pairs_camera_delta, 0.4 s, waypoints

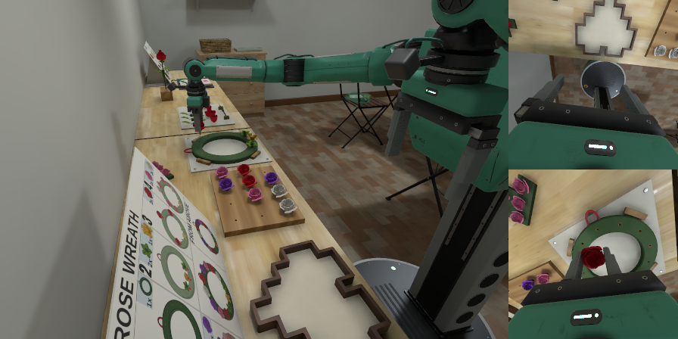R -209 -165 1057, -1 87 50, 3 -50 87, 39. L 235 -4 392, -1 86 51, -22 -50 84, 110. Camera 520, 1 -86 -51

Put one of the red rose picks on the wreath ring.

R: position x=-21 y=-6 z=+11 rotation rx=+0.7 ry=-0.1 rz=+0.1 grip=-4 | L: position x=+0 y=+0 z=+0 rotation rx=+0.1 ry=+0.0 rz=+0.0
